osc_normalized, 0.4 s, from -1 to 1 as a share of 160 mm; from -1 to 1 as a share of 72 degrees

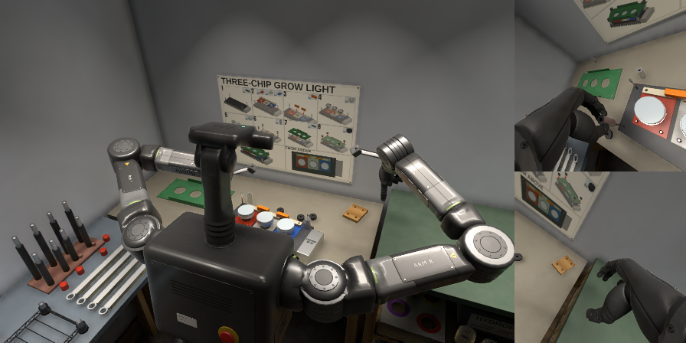R 540 -295 233, 0 0 -100, 100 -3 0, 66, tips 15 6 124, 24 87 126, 6 87 126, -10 40 66, -21 39 60. L 434 239 137, -5 7 -100, -72 -69 -1, 10, tips 16 -32 124, 24 -59 125, 7 -57 125, -11 -43 56, -22 -42 51. Base. Camera -409 -324 896, 76 37 -54, 39 -92 -7

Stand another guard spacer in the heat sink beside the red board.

[-0.004, 0.001, 0.003, 0.000, 0.000, 0.000, -0.37, 0.000, 0.000, 0.000, 0.000, 0.000, 0.000, 0.000, 0.000, 0.000, 0.000, 0.000, 0.000, 0.000, 0.000, 0.000, 0.000, 0.001, -0.040, 0.000, 0.000, 0.000, 1.00, 0.000, 0.000, 0.000, 0.000, 0.000, 0.000, 0.000, 0.000, 0.000, 0.000, 0.000, 0.000, 0.000, 0.000, 0.000, 0.000, 0.000, 0.000]
